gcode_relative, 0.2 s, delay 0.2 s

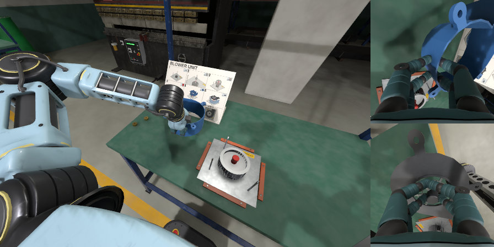R 305 -477 179, 0 0 -100, -93 35 0, 0, tips 19 -10 127, 19 -2 121, -19 18 131, -19 -17 131. L 443 215 157, 43 9 -90, 88 18 44, 0, tips 18 6 130, 19 -7 129, -19 -7 129, -19 6 130. Base. Head 27 46. Camera 125 36 550, 62 32 -72, 45 -89 0

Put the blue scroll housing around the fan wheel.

T2 G91 G1 X-0.4 Y-18.7 Z8.9 A0.1 B0.4 C-10.9 S0.0
